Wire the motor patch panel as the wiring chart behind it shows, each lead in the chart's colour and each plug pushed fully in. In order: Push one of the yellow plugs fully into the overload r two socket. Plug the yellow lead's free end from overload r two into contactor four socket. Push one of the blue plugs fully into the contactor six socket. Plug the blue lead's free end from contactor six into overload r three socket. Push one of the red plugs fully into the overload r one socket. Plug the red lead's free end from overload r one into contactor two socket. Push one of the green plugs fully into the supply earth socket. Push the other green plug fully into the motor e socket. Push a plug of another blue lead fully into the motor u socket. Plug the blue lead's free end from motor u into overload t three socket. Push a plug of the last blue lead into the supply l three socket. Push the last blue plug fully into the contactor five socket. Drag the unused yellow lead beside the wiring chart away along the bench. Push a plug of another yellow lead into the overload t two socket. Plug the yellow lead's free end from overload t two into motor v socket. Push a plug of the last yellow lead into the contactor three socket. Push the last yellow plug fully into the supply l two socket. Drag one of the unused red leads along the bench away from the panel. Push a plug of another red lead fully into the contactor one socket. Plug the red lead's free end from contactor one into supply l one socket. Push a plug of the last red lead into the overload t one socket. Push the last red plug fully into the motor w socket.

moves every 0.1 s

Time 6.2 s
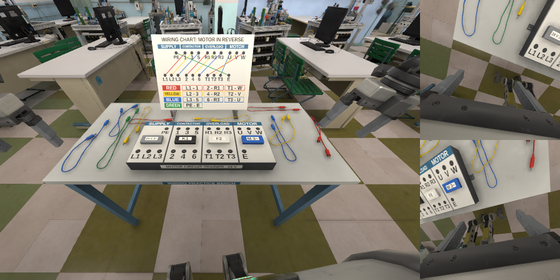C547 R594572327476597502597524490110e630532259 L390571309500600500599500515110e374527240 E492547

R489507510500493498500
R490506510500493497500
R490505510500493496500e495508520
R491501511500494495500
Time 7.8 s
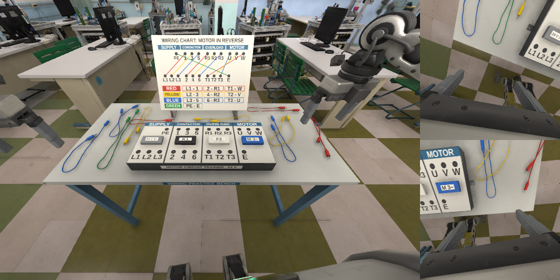C547 R587572339500600500599500515110e622538279 L390572309500600500599500515110e374527240 E492547

R500500500500500500500
hold
hold
R500500500
B503500499
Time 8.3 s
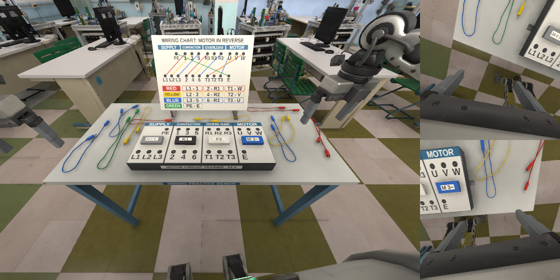C547 R587572339500600500599500515110e622538279 L390572309500600500599500515110e374527240 E492547

B512500496
B526500492
B541500487
B552499484
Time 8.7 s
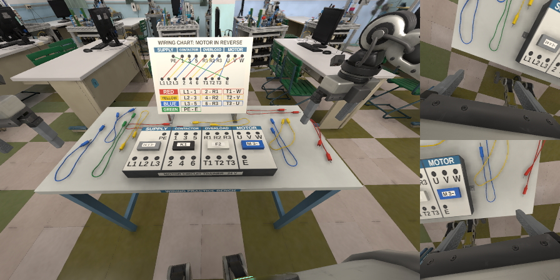C547 R587572339500600500599500515110e622538280 L390572309500600500599500515110e374527240 E492547

B559499482
B561499481
B558499481
B551499483
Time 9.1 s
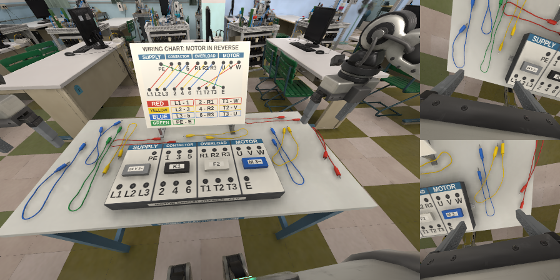C547 R587572339500600500599500515110e622538279 L390572309500600500599500515110e374527239 E492547

B542499487
B529500491
B514500495
hold
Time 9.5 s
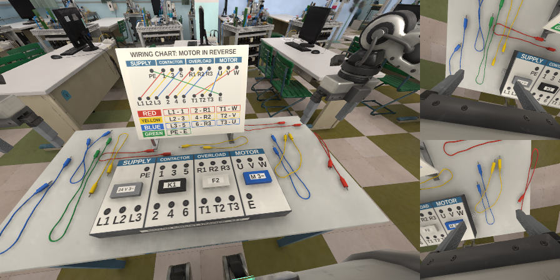C547 R587573339500600499599500515110e622538279 L390573309500600500599500515110e374527239 E492547

hold
hold
hold
hold
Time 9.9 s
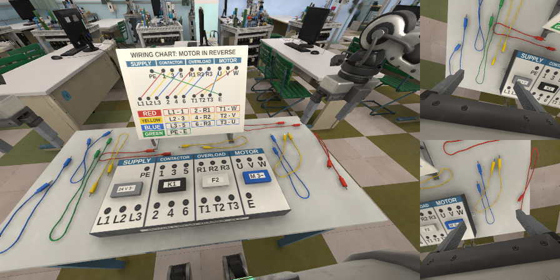C547 R587572339500600500599500515110e622538280 L390572309500600500599500515110e374527240 E492547

hold
E503501
E516507
E530513
E535515
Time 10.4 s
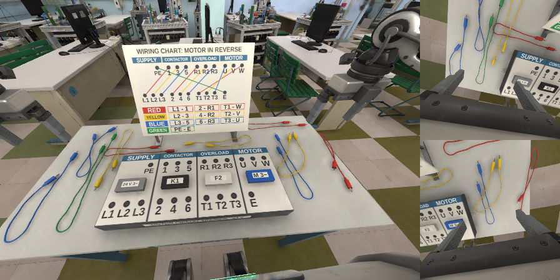C548 R593572335500600500599500510110e624537274 L394572315500600500600500510110e374527246 E495548

hold
hold
hold
hold
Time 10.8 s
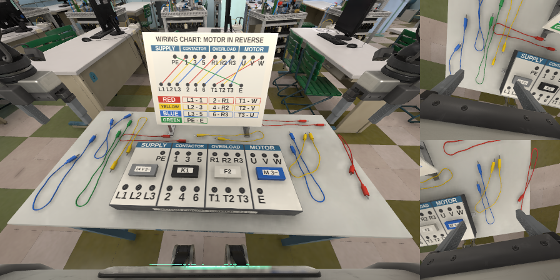C550 R601571327500600500600500501110e627537263 L401571325500600500600500501110e376526258 E500550

hold
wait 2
R502504505502502499460
R504509512505505497460
R507519522510509495460
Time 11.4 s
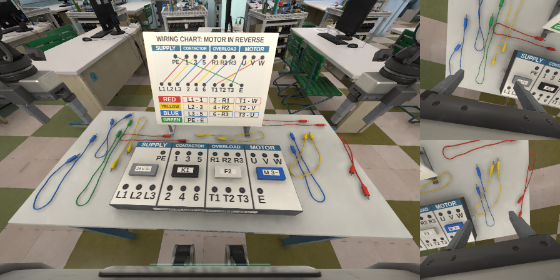C550 R602573329502600503600498498070e627537263 L401571325500600500600500501110e376526258 E500550

R510527531515513494460
R512534538519515493466
R513538542522517493500
R513540543524517494500
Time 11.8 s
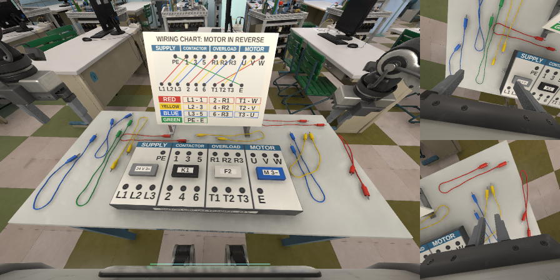C550 R606585342513596523597492479021e627541264 L401571325500600500600500501110e376526258 E500550

R513541540524516495500
R511540532521514497500
R507539524517511498500
R504532515512506499500
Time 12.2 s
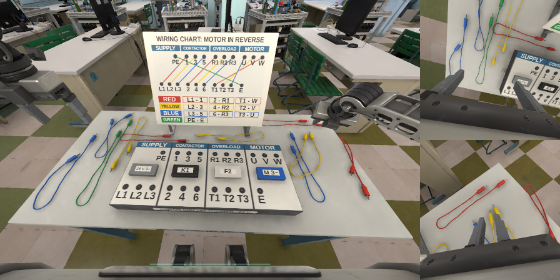C550 R611602357526584547590497456021e624549266 L401571325500600500600500501110e376526258 E500550

R502525507506503499500
R501514503
R500507501501500500500
hold
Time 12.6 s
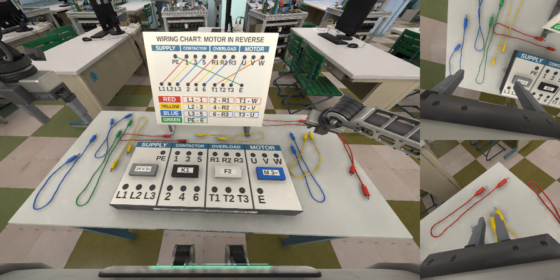C550 R612611360529580553588500452021e623552266 L401571325500600500600500501110e376526258 E500550

hold
hold
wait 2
R500505500
R499512500
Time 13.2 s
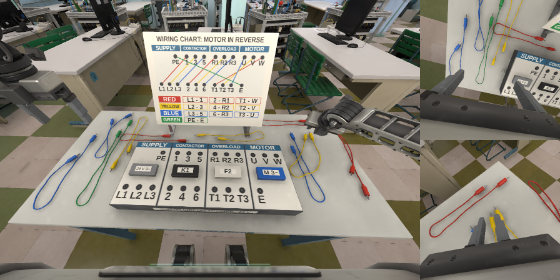C550 R612612360529580553588500452021e623552266 L401571325500600500600500501110e376526258 E500550

R499522500
R500528500
R500528500
R500523500
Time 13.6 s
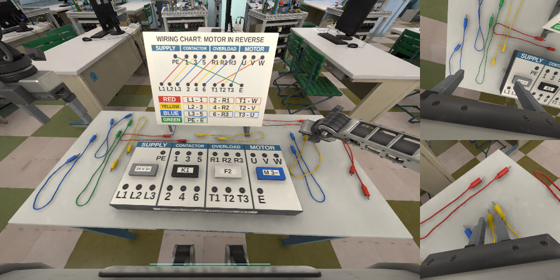C550 R612622360529580553588500452021e621556268 L401571325500600500600500501110e376526258 E500550

R499515500
R500507500
R500503500
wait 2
R500501500500500500479
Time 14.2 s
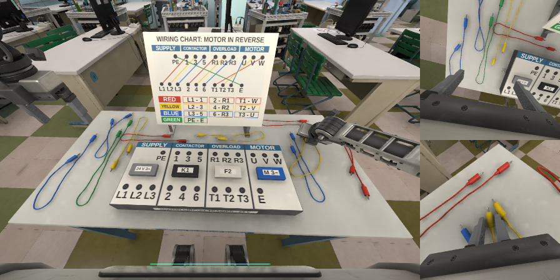C550 R612626360529580553588500452022e621558268 L401571325500600500600500501110e376526258 E500550

hold
hold
hold
hold
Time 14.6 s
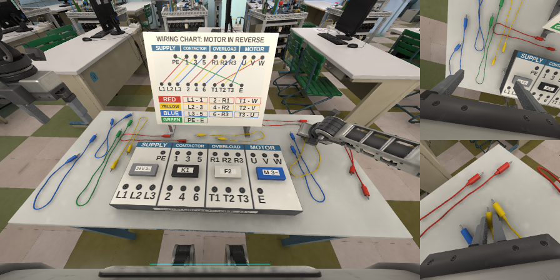C550 R612626360529579553588500452012e621558268 L401571325500600500600500501110e376526258 E500550

hold
R499497500
R499491500500500501500
R497479499500502503500
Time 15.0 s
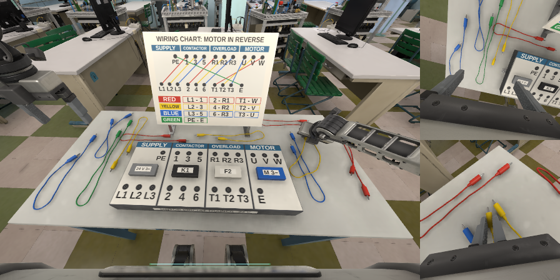C550 R611624360528580553588501452012e621557268 L401571325500600500600500501110e376526258 E500550

R493470497501503507500
R483462495502506514500
R476457492502509520500
R470455489502511525500
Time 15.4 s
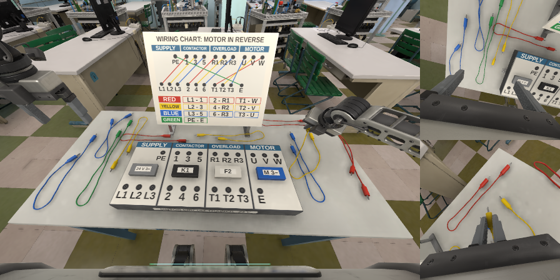C550 R603607357515583553580521444012e624551264 L401571325500600500600500501110e376526258 E500550

R466455488501513528500
R462460487499514529500
R458467485497514529500
R452479482495513529500
